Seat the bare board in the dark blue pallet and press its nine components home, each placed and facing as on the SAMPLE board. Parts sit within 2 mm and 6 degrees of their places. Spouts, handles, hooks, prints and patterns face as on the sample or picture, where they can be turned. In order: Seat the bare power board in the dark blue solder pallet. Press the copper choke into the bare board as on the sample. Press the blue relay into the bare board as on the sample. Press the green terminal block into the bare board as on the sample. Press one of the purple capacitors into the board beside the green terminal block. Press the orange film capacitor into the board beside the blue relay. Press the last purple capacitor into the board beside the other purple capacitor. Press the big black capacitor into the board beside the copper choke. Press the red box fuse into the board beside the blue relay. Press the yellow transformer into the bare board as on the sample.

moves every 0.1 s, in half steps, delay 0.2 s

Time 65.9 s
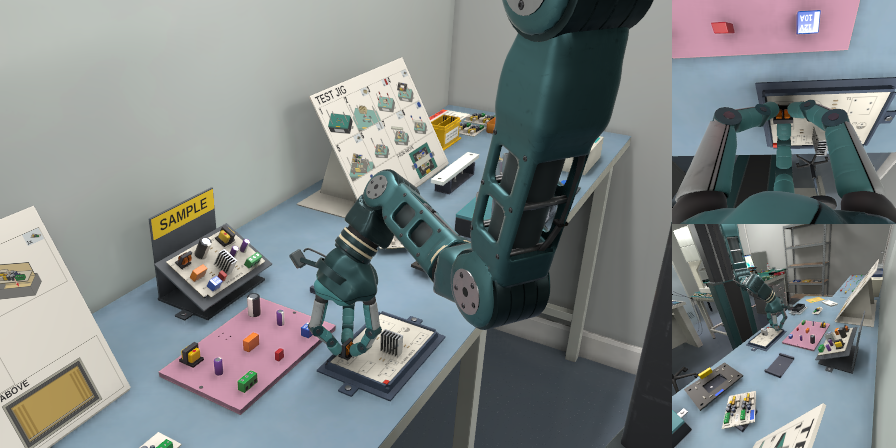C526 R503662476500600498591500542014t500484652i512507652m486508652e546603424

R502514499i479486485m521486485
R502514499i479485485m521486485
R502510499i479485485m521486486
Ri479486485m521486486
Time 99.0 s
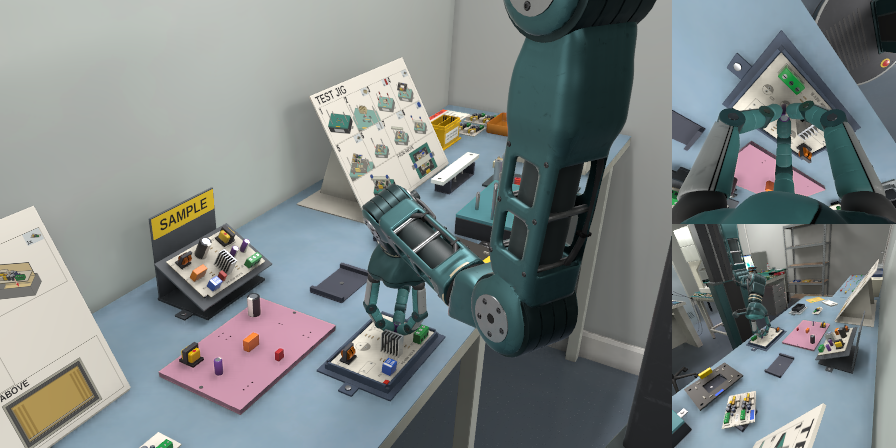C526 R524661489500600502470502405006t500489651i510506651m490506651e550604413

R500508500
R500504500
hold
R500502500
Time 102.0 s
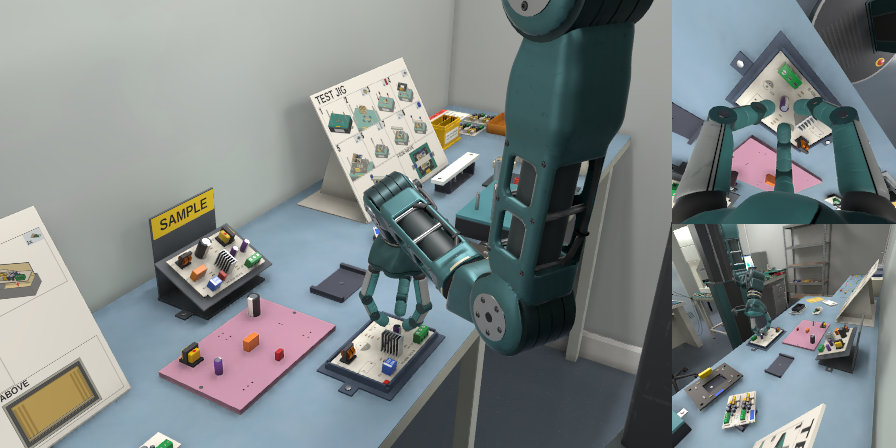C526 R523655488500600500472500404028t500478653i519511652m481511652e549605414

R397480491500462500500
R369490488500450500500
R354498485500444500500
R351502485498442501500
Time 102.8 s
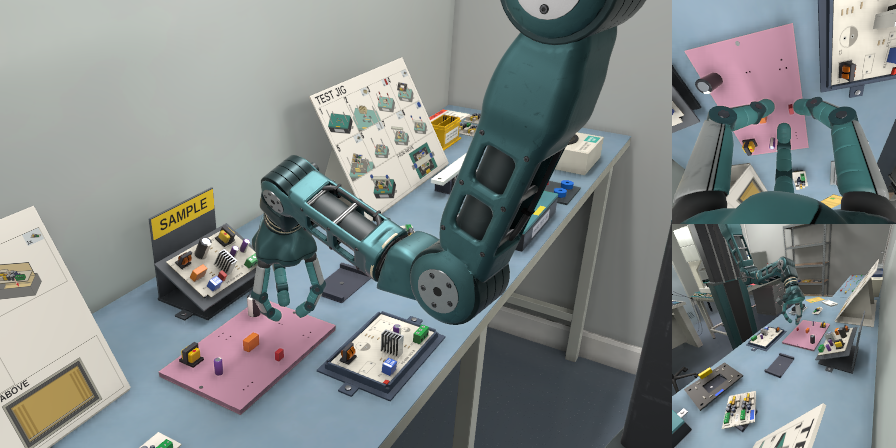C526 R474651484501600500535500406028t500478653i519511653m481511653e531601427

R472542497500488503500
R493532501
R500518503
hold
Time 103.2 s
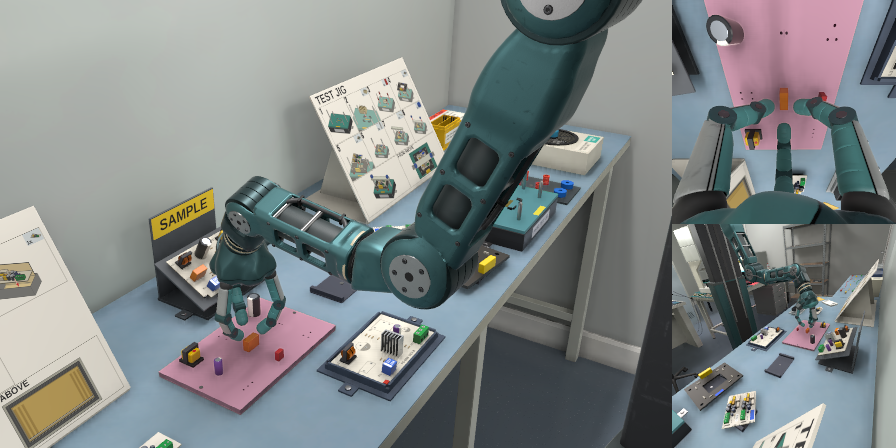C526 R464659483500600500547500412028t500478653i519511653m481511653e526599429

R501502502500500500500
R500500500
hold
Rt500503500i497498500m503498500
R502504499t500506500i495497500m505497500
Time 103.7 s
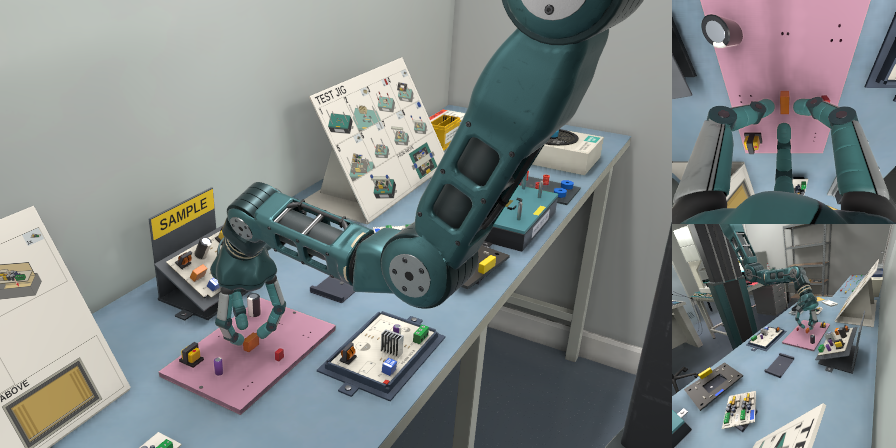C526 R465660483500600500546500411028t500478653i519511653m481511653e526599429

R502510499
R502514499t500506500i495497500m505497500
R502516499t500506500i495497500m505497500
R500512500t500506500i495497500m505497500
R500506500t500501500i499499500m503499500
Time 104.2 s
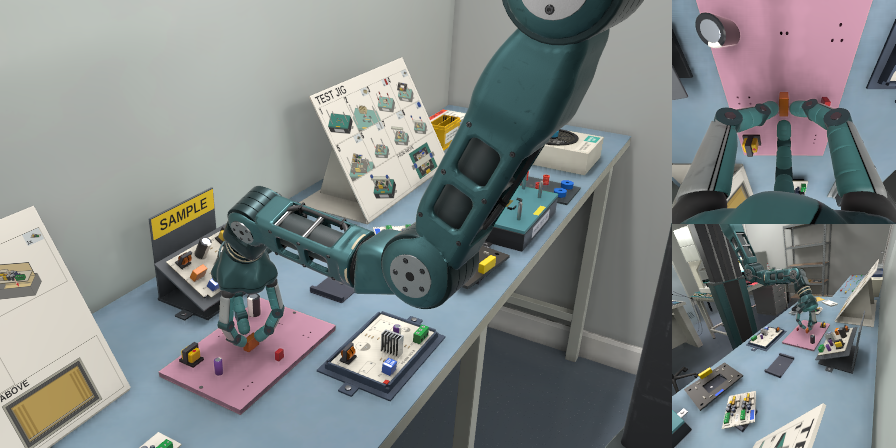C526 R465662483500600500547500411015t500485653i514508653m486508653e526599429

R502506499500500500500t500507496i490494494m509495495
Rt500514491i481489487m518490488
Rt500520488i475486482m524486482
R501506502
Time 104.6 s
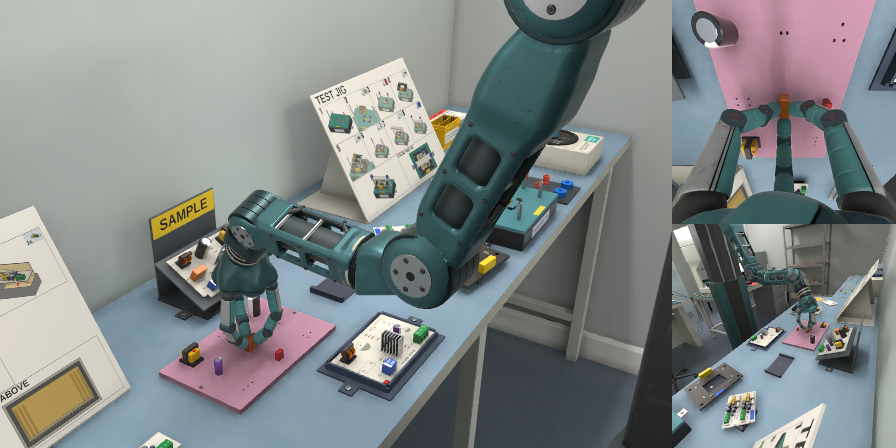C526 R465663483500600500547500412011t500487653i512507653m488507653e526599429

Rt500518490m522488485
hold
R502504499
R502502499
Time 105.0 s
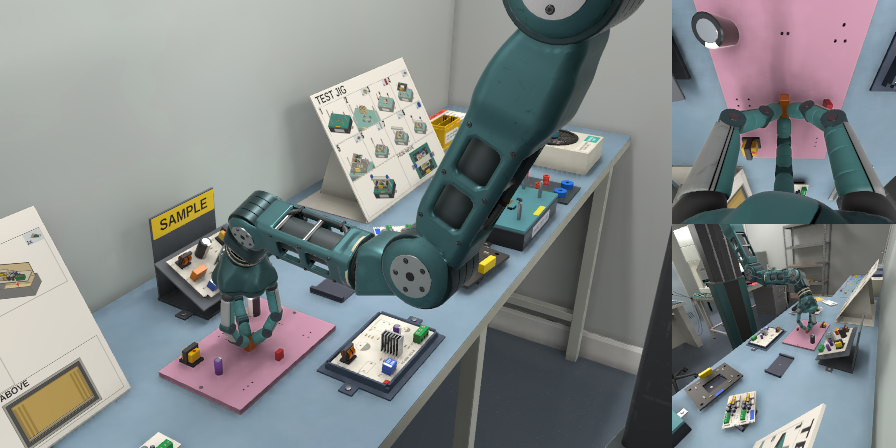C526 R465663483499600500547500412008t500488652i511506652m490506651e526599429

R502496499i478487484m520489486
R502482499t500513493i483490489m515491490
R501466502t500508496i489493493m508495495
R503456500t500507496i488493493m506496496
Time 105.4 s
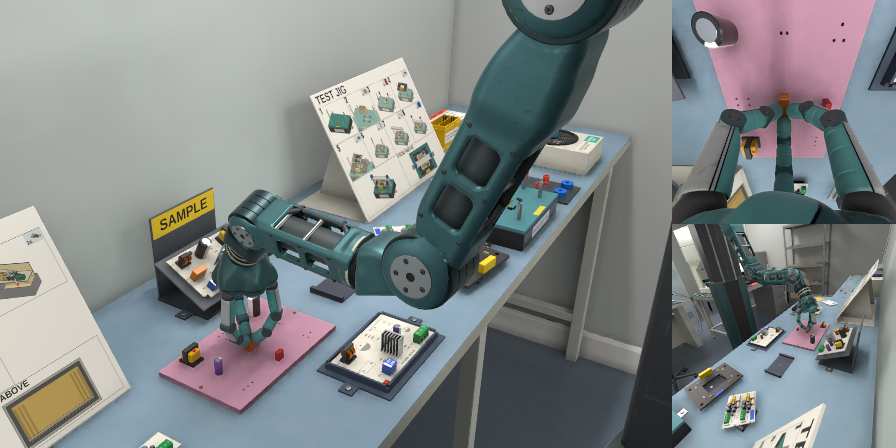C526 R465661483500600500547500412001t500490651i510506651m495503649e527599429

R509448498t500508496i487493492m507496496
R531450490t500509495m508496495
R559460483t500510495i485492491m509495495
R594476473t500511494i484491490m510495494
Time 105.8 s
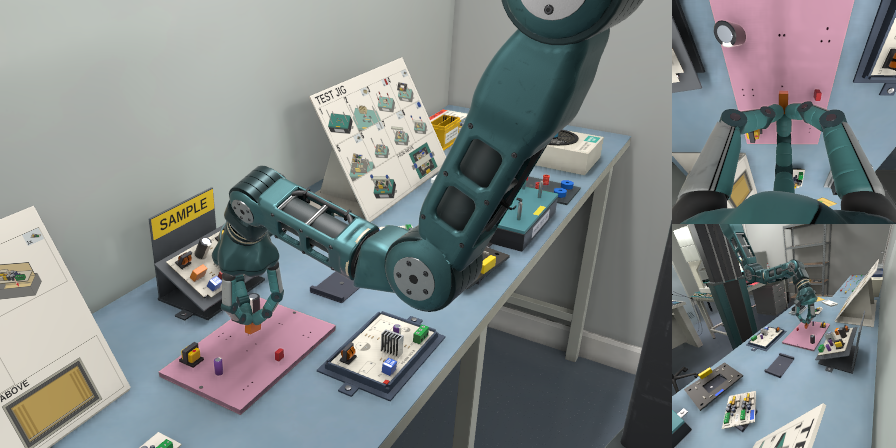C526 R468651482500600500546500411001t500490651i509505651m495503648e529600427

R622488466t500512494i483490489m510494493
R633496461t500513493i483490488m511493492
R633500461i482489487m512493491
R614508466t500514492i481489486m513492490
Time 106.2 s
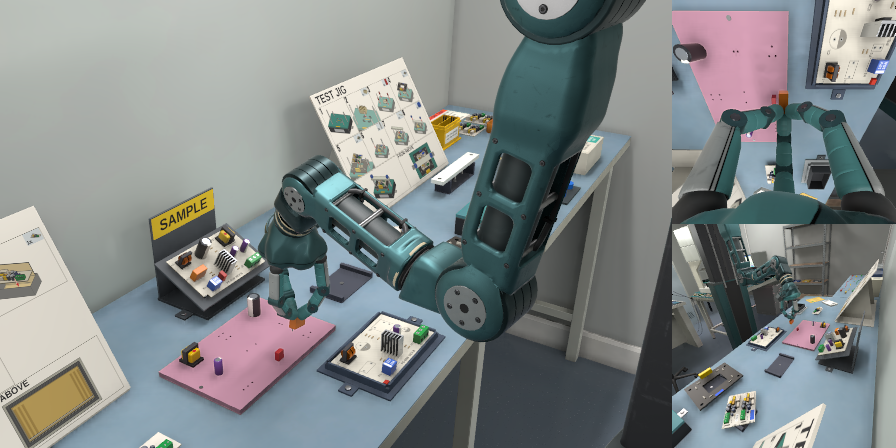C526 R491648475499600500547500411001t500490651i509505651m496503649e546604415

R588516472t500515491i480488485m514492489
R551530484i479488485m515491489
R523542494t500514492i482490487m510494492
R506546501t500508496i489494493m504498498
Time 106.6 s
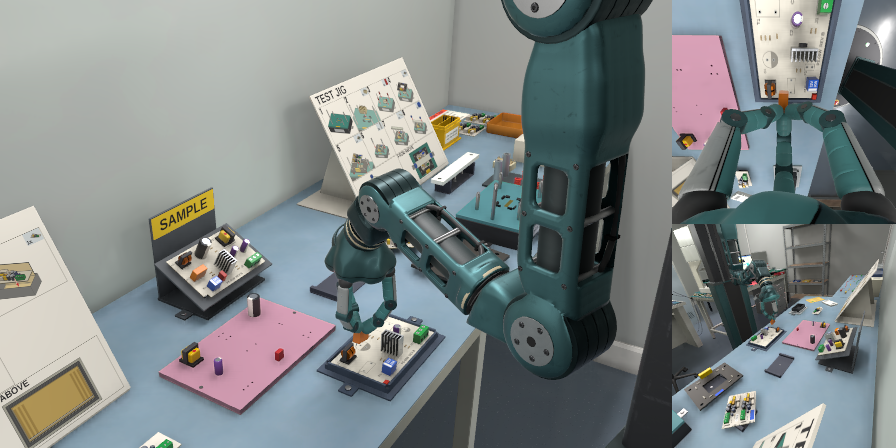C526 R510651469499600500547500411000t500490651i509505651m497502647e558604402

R501540502t500506497i492495495m501499499
R500528500
R500514500
hold
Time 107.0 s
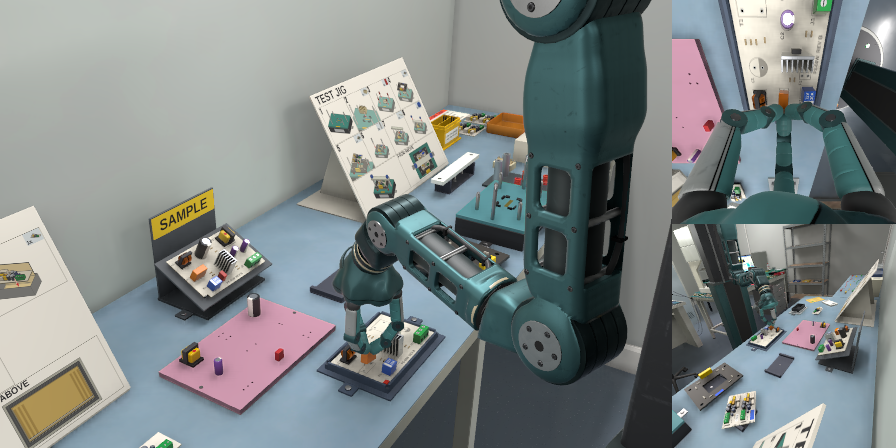C526 R511659469500600500547500412000t500490651i509505651m496502648e559604401

R500502500t500507496i490494494m504498497
Rt500509495i488493493m506496496
Rt500507496i490494494m504498497
Rt500510495i487493492m507496496
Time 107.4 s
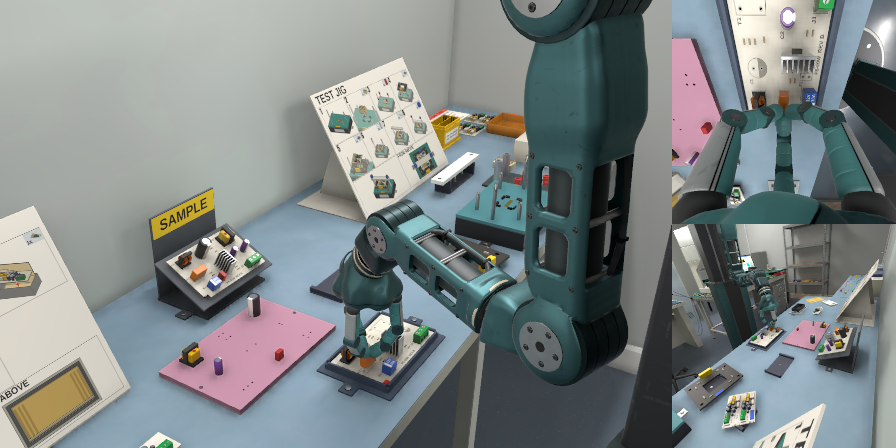C526 R511659469500600500547500412000t500490651i509505651m496502648e559604401

R500504497499502506500t500512493i485491490m509495494
R501504494500502510500t500514492i483490488m511494492
R501504494499500511500t500516491i481489486m513493491
R498506494499500508500t500516490i480488485m513492490
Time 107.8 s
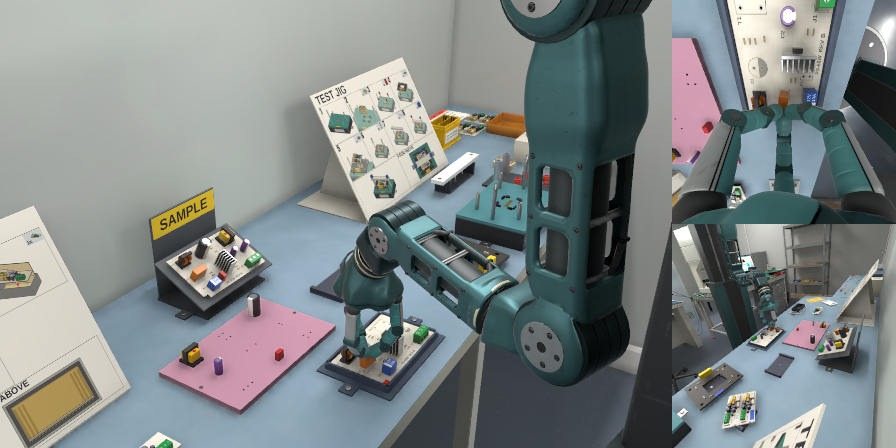C526 R511659469496600500546502411000t500489651i509505651m497502647e559603399

R499506496498500504500
R499508496
R499512496
R499518496
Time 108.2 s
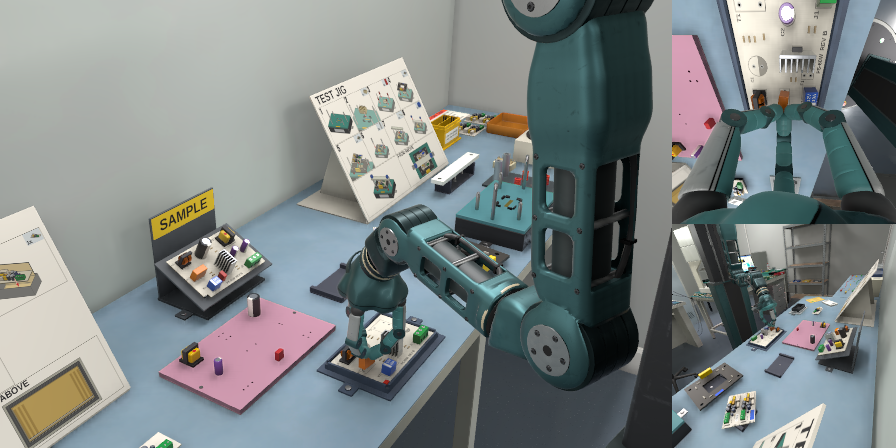C526 R511660469492600500546504411000t500489651i509505651m497501647e560603398

R499522493
R502526490
hold
R501520494
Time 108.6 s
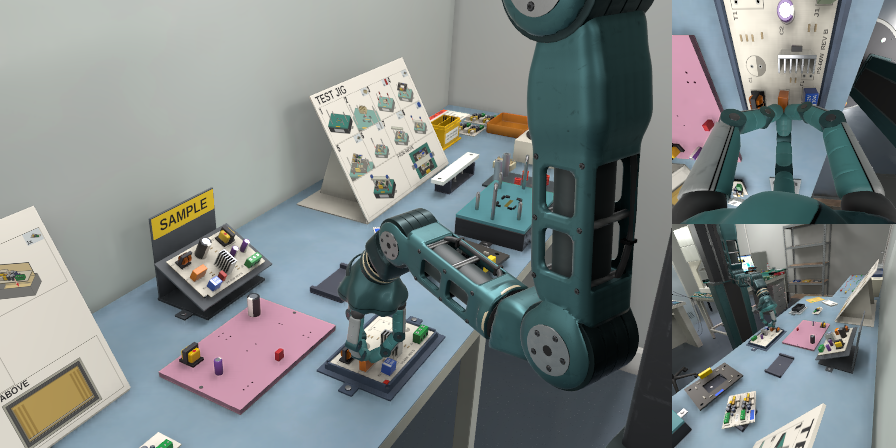C526 R511661468492600501546505411000t500490650i509505651m498501647e560603398

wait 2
R499516496t500514493i482489488m510494493
R500510497t500506497i491495494m501499499
R502508499t500496501i502501500m490506504
R500504500t500492502i507504502m487508506
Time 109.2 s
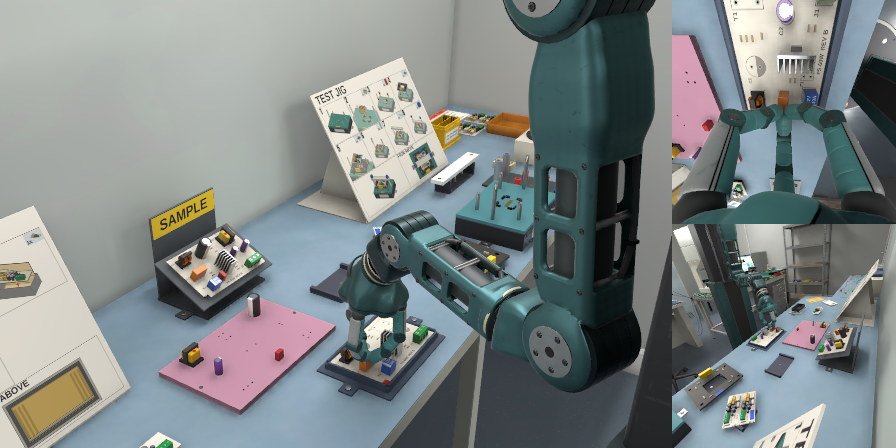C526 R511661468492600501546505411000t500489650i509505651m498501647e560603398

Rt500491502i508505502
R500502500t500491503m489506505
R500498500t500497501i502501501m489507505
R499492498t500501500m488507505
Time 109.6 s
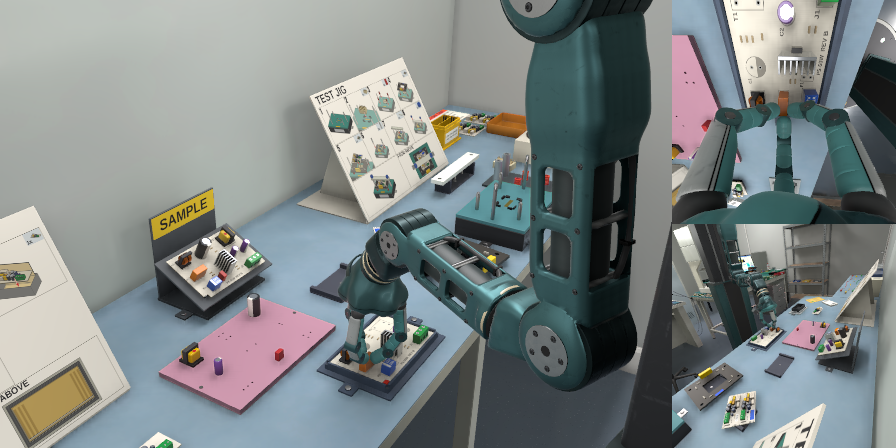C526 R511661469492600500546503411013t500482652i515509652m492505649e560603398

R499480498m497502501
R500470500m501499500
R500468500
R501470502
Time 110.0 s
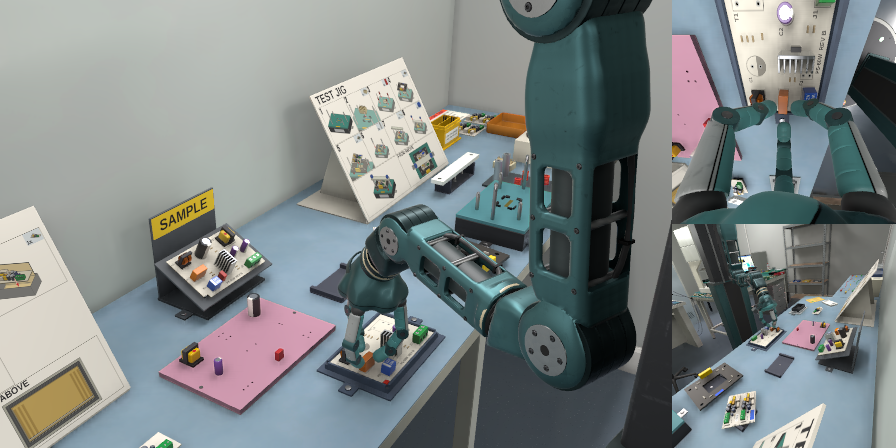C526 R511658468493600500546503411022t500482652i516509653m482511653e560603398

R500482500
hold
hold
hold
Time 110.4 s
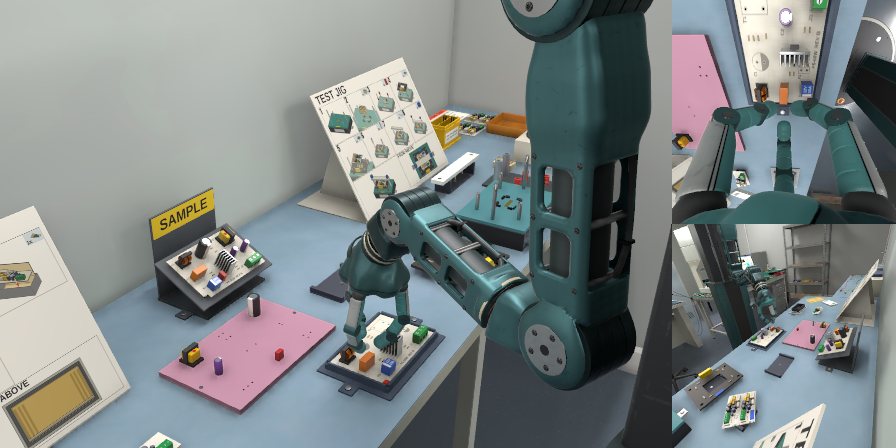C526 R511653468492600499546503411020t500482652i516509653m484509653e559603398

R496494501t500497500i503502500m498501500
R484488500
R450484499
R415484500500500497500
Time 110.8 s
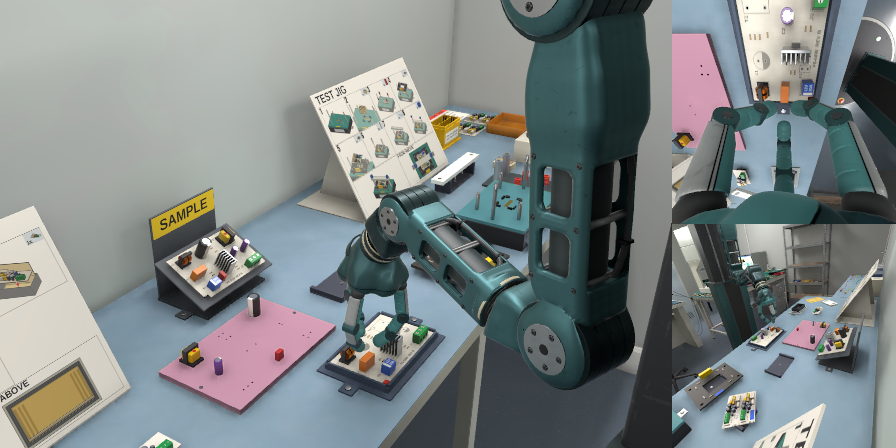C526 R509652468493600500546503411023t500480652i517510653m483510653e559603399

R381490499501502494500
R358496500501502494500
R348500497501502494500
R351502497499502496500
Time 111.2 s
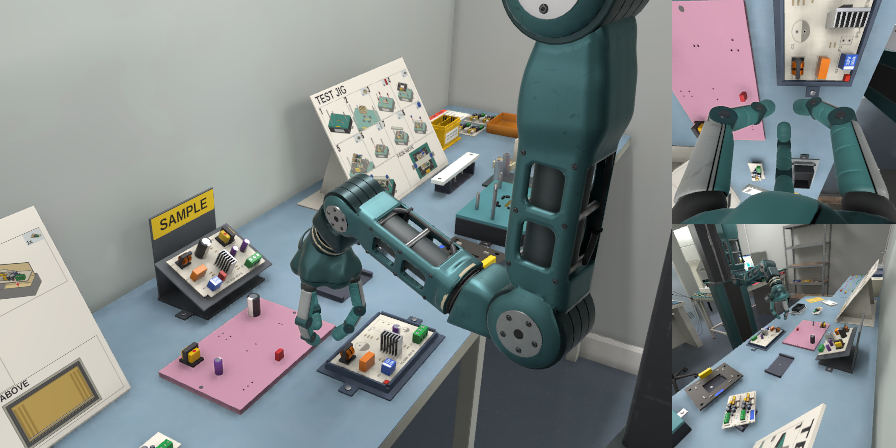C526 R487650468496600500545502411026t500479652i519511653m482510653e548604413

R368512496499500496500
R395524498500500497500
R438534499
R474538500500500500500
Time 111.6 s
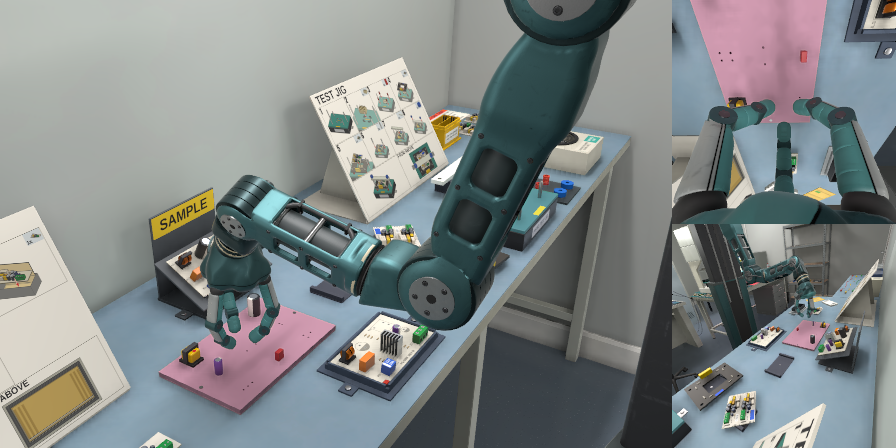C526 R459653468500600500545500411026t500479652i519511653m482510653e526600423

R494532499
R500518500
hold
hold
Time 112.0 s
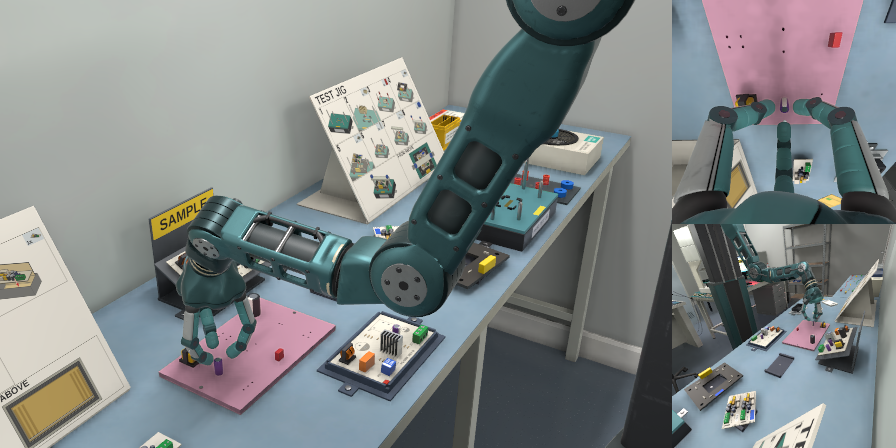C526 R455659468500600500545500411026t500479652i519511653m482510653e522598424

hold
R500506500t500503500i497498500m503498500
R500512500500498500500t500505500i495497500m505497500
R500516500t500505500
R500516500t500505500i495497499m506497499
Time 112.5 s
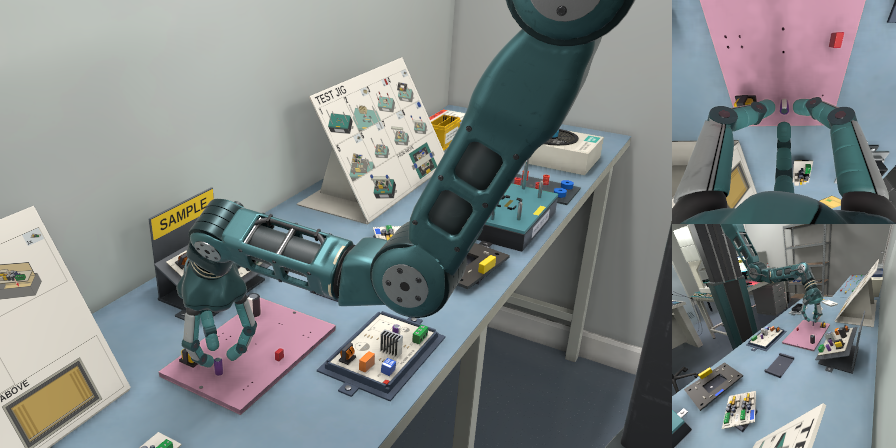C526 R455660468500600500545500411023t500480652i518510653m483510653e523599424

R500512500t500505500i495497499m506497499
R500506500t500505500i495497500m505497500
Rt500503500i499500500m501500500
Rt500506497i491495495m509495495
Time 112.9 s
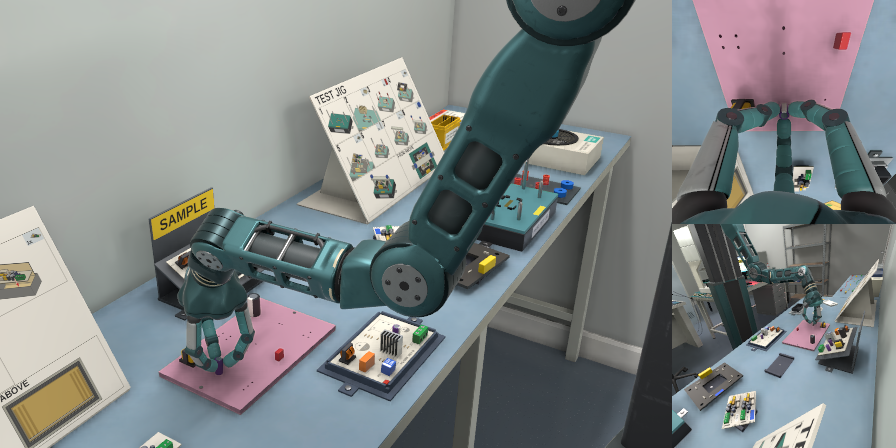C526 R455663468500600500545500411011t500486653i512507653m489507653e522599424

Rt500513492i482490488m518489487
Rt500518488i476486482m524486481
Ri477487484m523487483
Rt500517490
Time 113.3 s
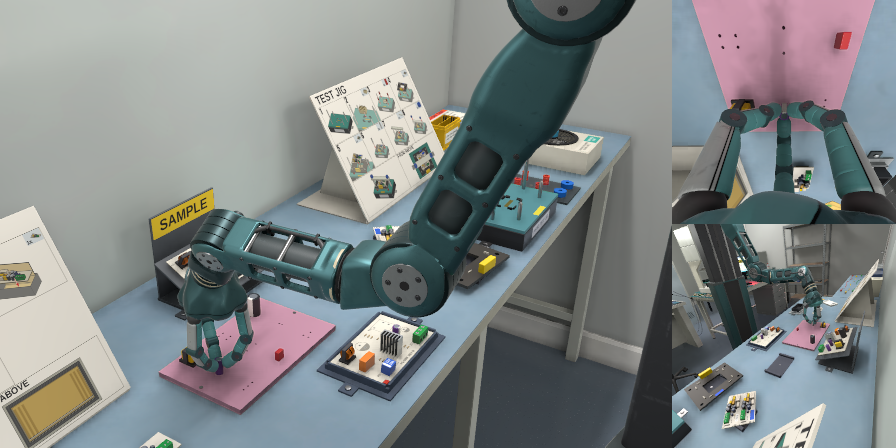C526 R455663468500600500545500411007t500488652i511506652m490506652e522599424

Rt500516491
R500496500
R500492500
R500478500
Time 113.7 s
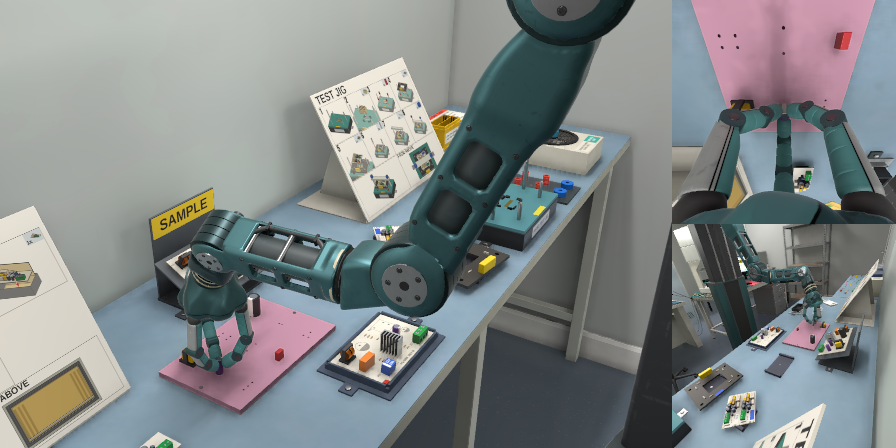C526 R455663468500600500545500411007t500489651i511506652m490506652e523599424

R502464499
R503452500
R510448502500504500500
R531452513500520500500
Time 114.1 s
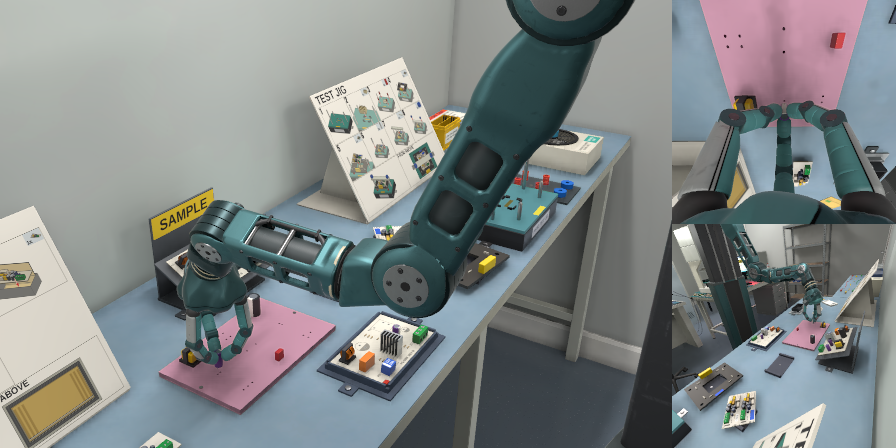C526 R455657468500600500545500411007t500489651i511506652m490506652e523599424

R560462523500538500500
R594478537500558500500
R616490545499572498500
R628498550499578498500
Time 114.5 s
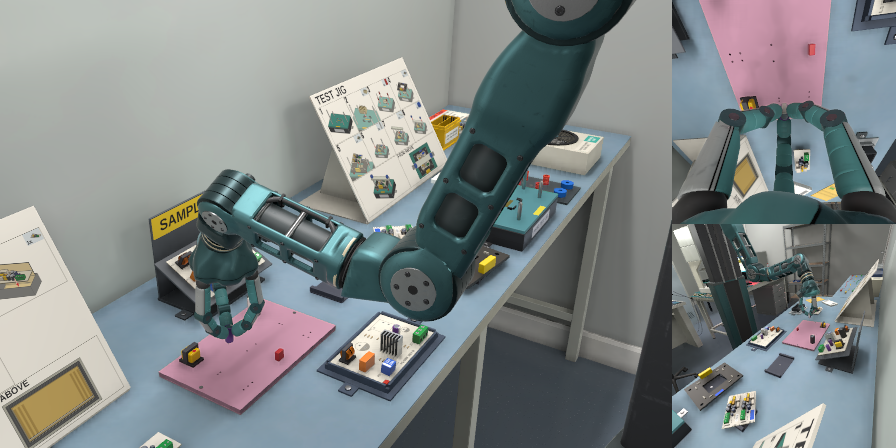C526 R464648471499600500528500404007t500489651i511506652m490506652e528601423

R631500550499580498500
R631502550500582497500
R630502552500582497500
R631502550500582497500
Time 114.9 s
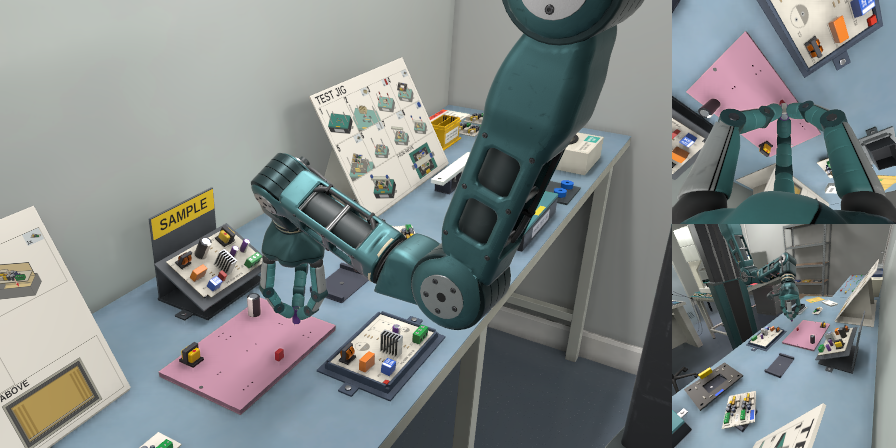C526 R491647481499600500471499404007t500489651i511506652m490506652e537602423

R628502550500580497500
R612506546500570497500
R589514536502556499500
R555528523502534499500
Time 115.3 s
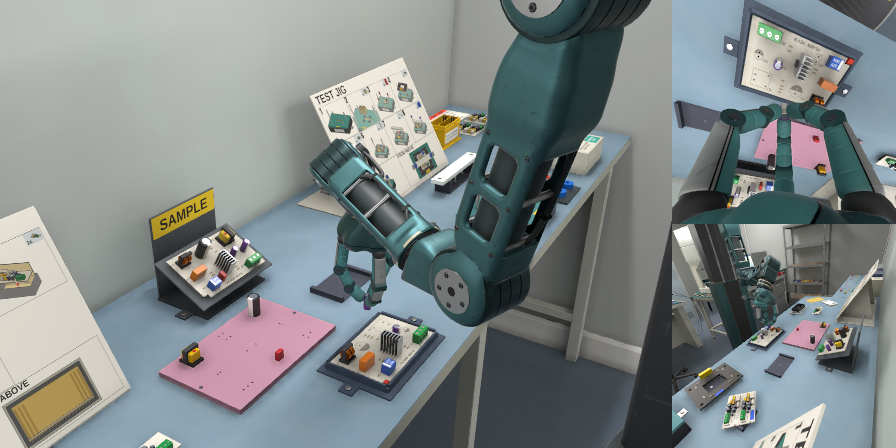C526 R518648491499600500423499436007t500489651i511506652m490506652e541602427

R526540510499516498500i477488484m523488484
R508544504
R501540502
R500528500
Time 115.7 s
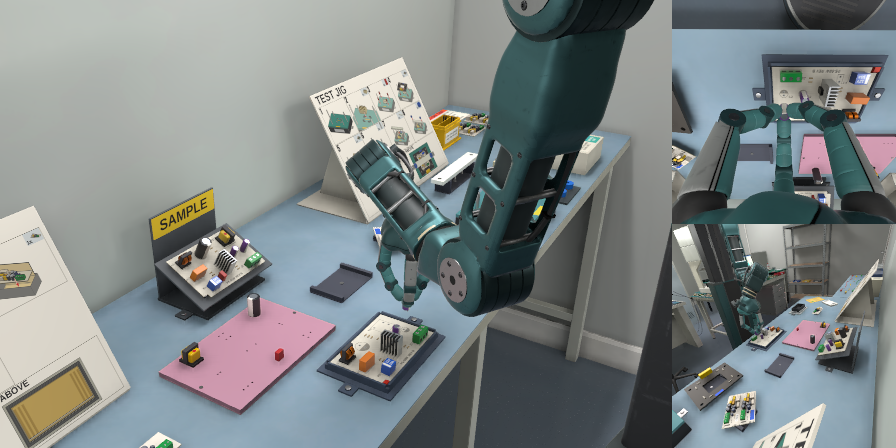C526 R528654495499600499411499454007t500489651i511506652m490506652e542602429

R499516498
Ri477488484m523488484
Ri477488484m523488484
Ri477488484m523488484
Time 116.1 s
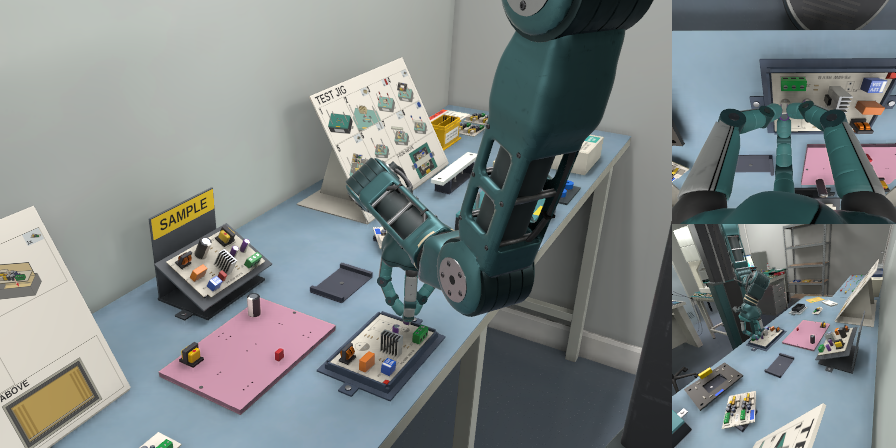C526 R528659495500600499411500454007t500489651i511506652m490506652e542602428

Ri477488484m523488484
Ri477488484m523488484
R498502501497502497500i477488484m523488484
R497504503496504495500i477488484m523488484
R497504503i476488484m523488484
R498506501i476488484m523488484
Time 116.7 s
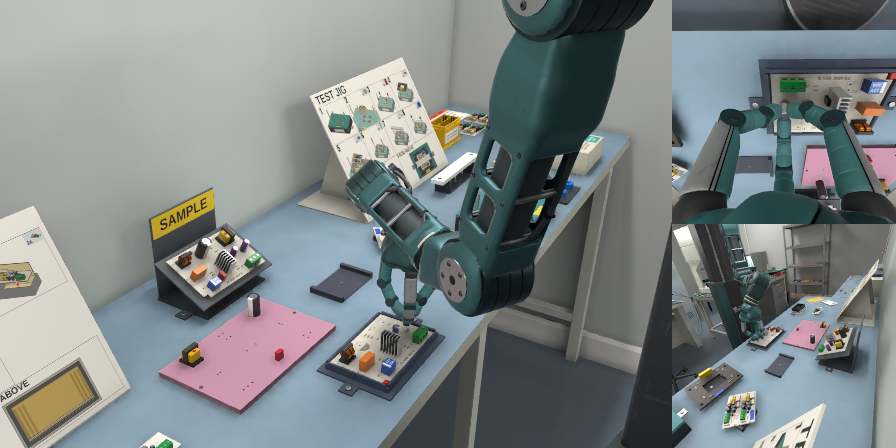C526 R528660495501600498411500455007t500489651i511506652m490506652e541602430

R499508498i476488483m523488483
R500510497i476488483m523488483
R500514497499500498500i476488484m523488484
R500516497i477488484m523488484
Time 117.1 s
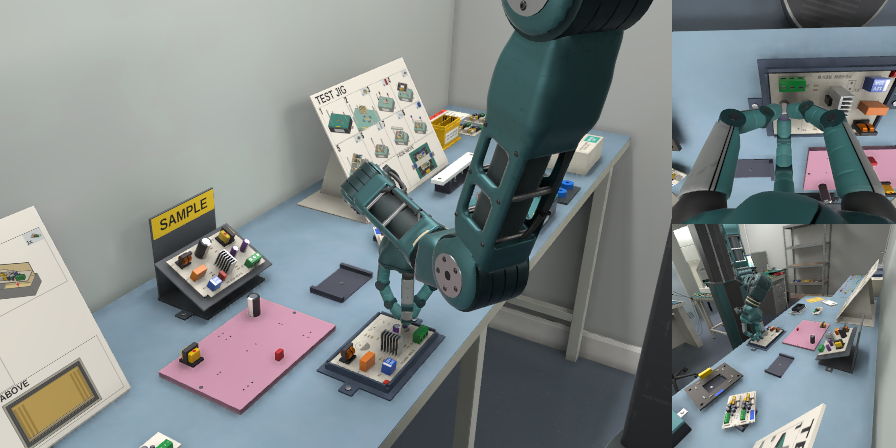C526 R528661496502600498410501456007t500489651i511506652m490506652e541602430

R500512497i477489484m523488484
Rt500515492i477489484m523488484
Ri477489484m523488484
Ri477489484m523488484
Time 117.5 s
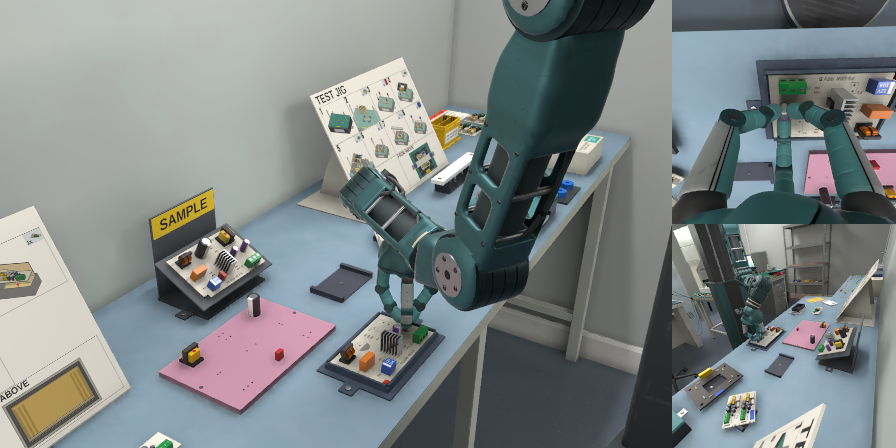C526 R528662495502600498410501456008t500488652i511506652m490506652e541602430

Ri477489484m523488484
Rt500509496i486493492m514493492
R500506500t500501500i499499500m501499500
R500504500t500499500i501500500m499500500
R500502500t500498500i501501500m499501500
Rm499501499
hold
R500498500
R500492500i500500499
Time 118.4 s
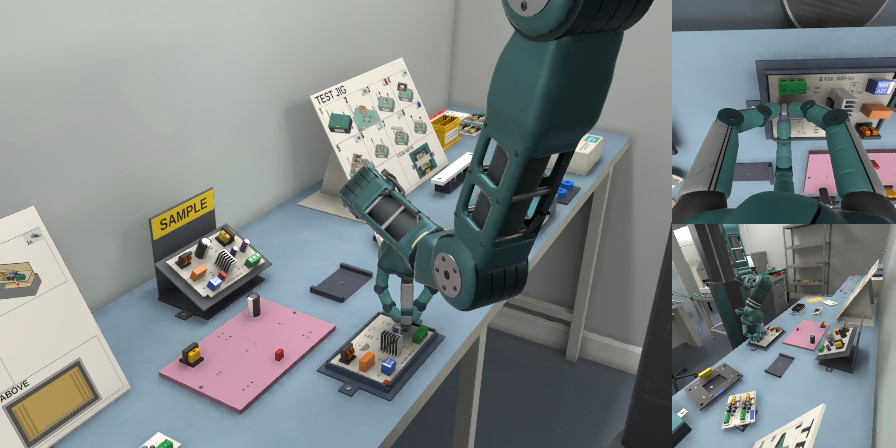C526 R528662495503600497410501456012t500486652i513507652m488507651e541602430

R500484500
R500474500
R500470500m499500500
R500468500t500499500i501501501m498501501
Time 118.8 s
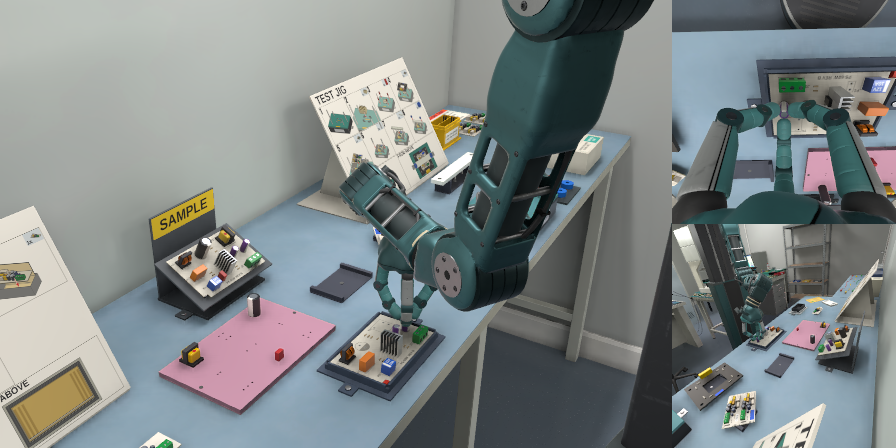C526 R528659495502600497410501456012t500486652i512507651m488507651e541602430

R500474500t500498500
Ri502501501
Rt500498501
hold
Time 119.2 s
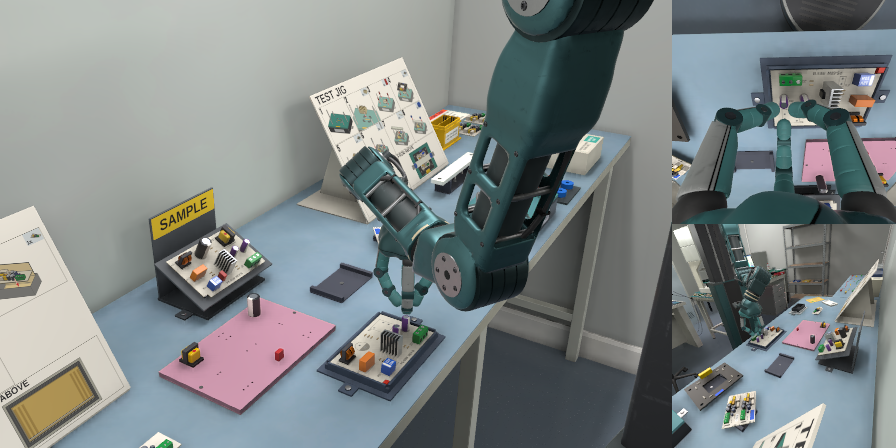C526 R528654495502600497410501456015t500484652i513508652m486508652e541602431

hold
R496496501500498500500t500495500i505503500m495503500
R487488503500494500500t500492500i508504501m492505501
R458480508501480502500
R426476514501466502500m495503500
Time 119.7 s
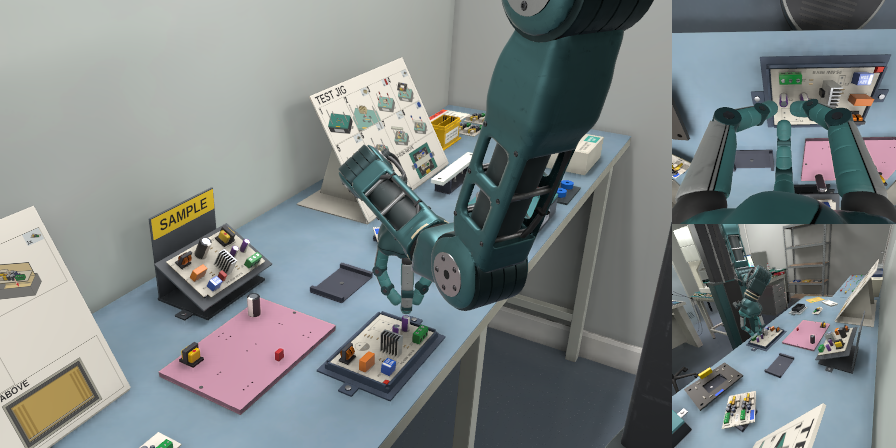C526 R527653496503600497411501454024t500479653i518510652m483510652e540601431

R393482520500450503500t500498500i502501500
R372492524500438503500
R361498528500432503500
R361500528503432503500
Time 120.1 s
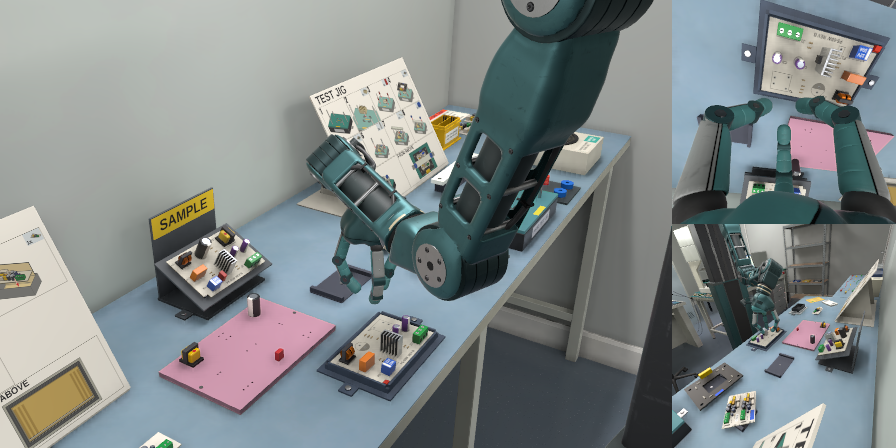C526 R506650500502600498432500427034t500475653i522513653m478513652e533599435

R361498528503434503500
R365500525501436504500
R384506522501444504500
R411514518503456503500
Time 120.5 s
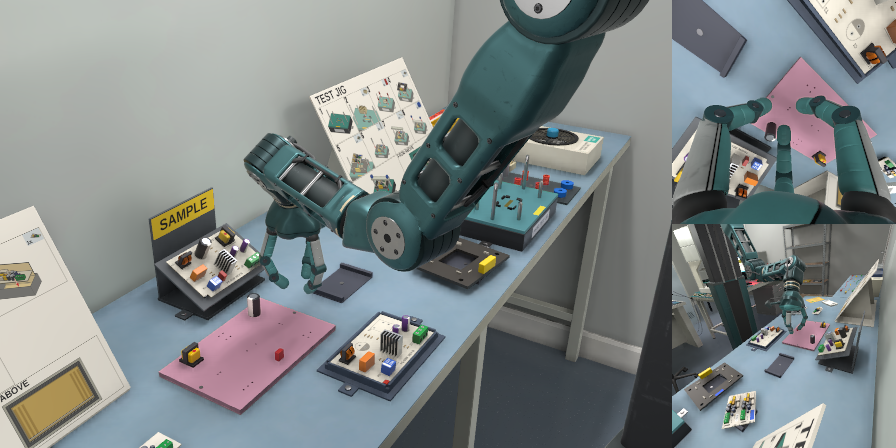C526 R477650506501600499474500404035t500474653i522513653m478513652e519592443

R449524510501474502500
R478530505501488502500
R496526501
R501516502
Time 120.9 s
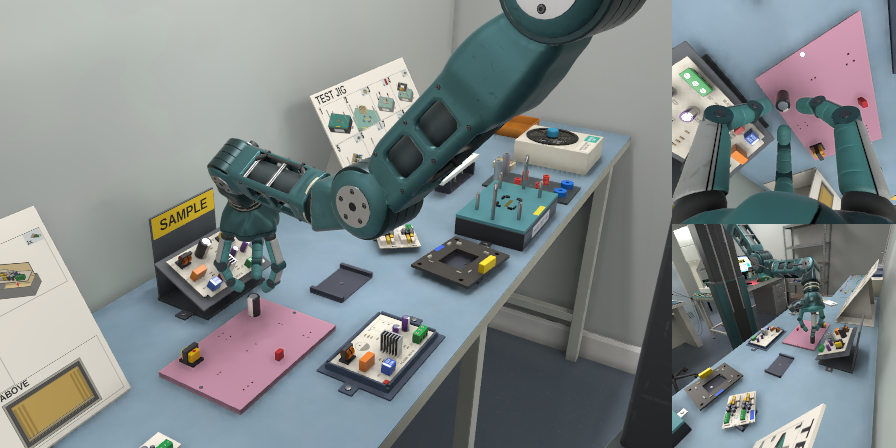C526 R464654508501600500495500400035t500474653i522513653m478513652e511586447

R501506502
hold
hold
hold
R502506499498502501500t500506500i495497500m504498500
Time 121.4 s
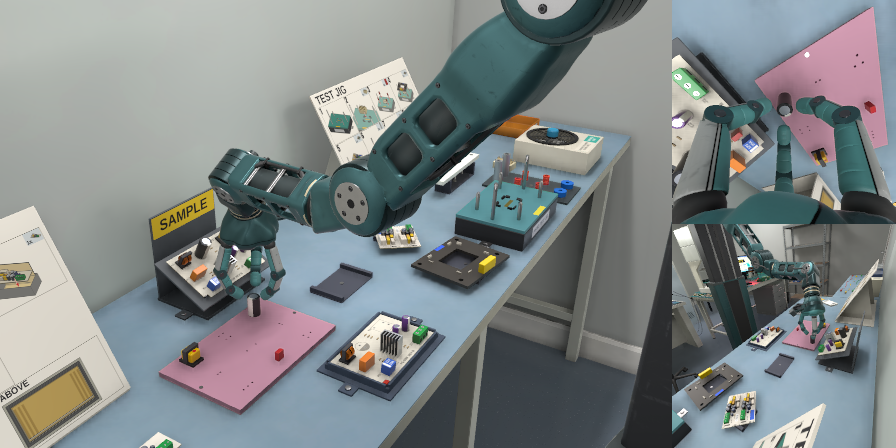C526 R464656508500600501495501400035t500474653i522513653m478513652e511586447

R500512497
R499518498t500506500m504498500
R500520500t500506500i495497500m504498500
R500514500t500505500i495497500m504498500
R500508500t500506500i495497500m504498500
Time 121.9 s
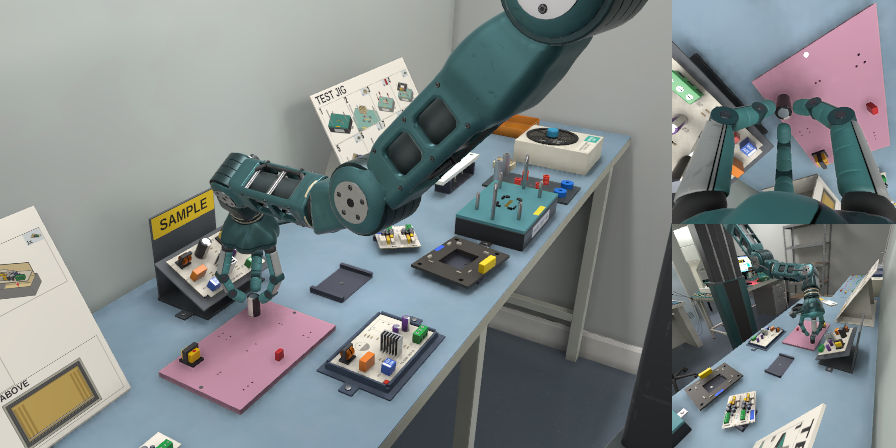C526 R464659508500600500495500400024t500481653i517510653m481511652e511585448

Rt500501499i498499499m501500499
Rt500508496i490494494m509495495
Rt500515492i481489488m518490490
Rt500520489i476486483m524486485
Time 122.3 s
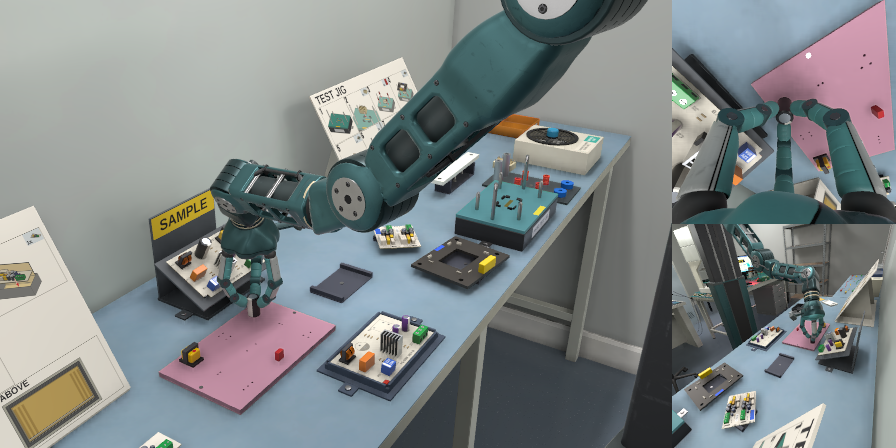C526 R464660508500600500495500400019t500484653i515509653m483510653e510585448

Ri476486484
hold
Rt500515492i480488488m520489489
R500496500t500512494i483490491m516491492
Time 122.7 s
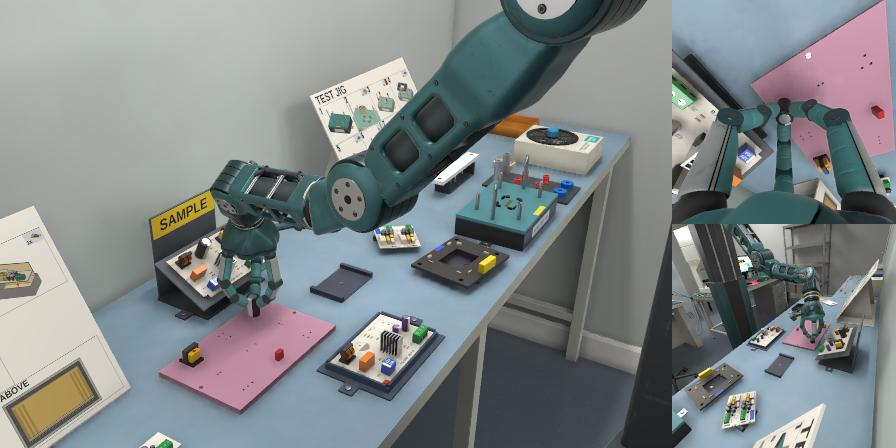C526 R464661508500600500495500400016t500486652i514508652m485509652e510585448

R500490500m516491491
R500476500i483490490
R500460500
R502452499500504500500
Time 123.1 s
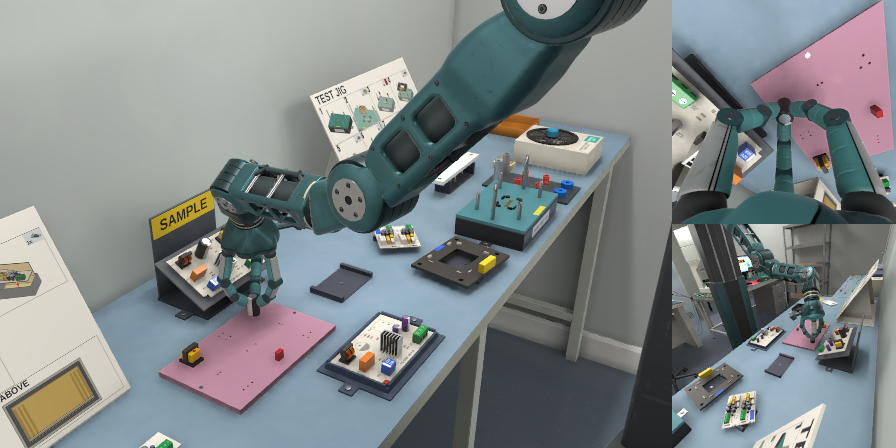C526 R464659508500600500495500400016t500485652i514508652m484509652e511585447

R504452499500510500500
R511464494503530503500
R518478490506554508500
R527492483510578515500t500513493i482490489m517490490
